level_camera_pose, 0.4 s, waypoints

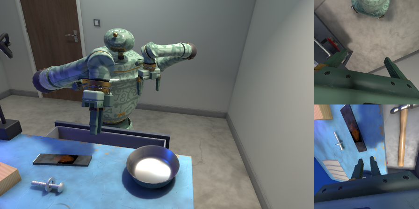R -174 330 478, -4 92 -40, 12 40 91, 20. L -27 368 931, 0 100 0, 79 0 61, 110. Camera 1313, 2 43 90, 100 -5 0
R457582370496592460512540591020 L493592483500600500579500561110

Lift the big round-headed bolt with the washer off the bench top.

R432590337497592461512539591020
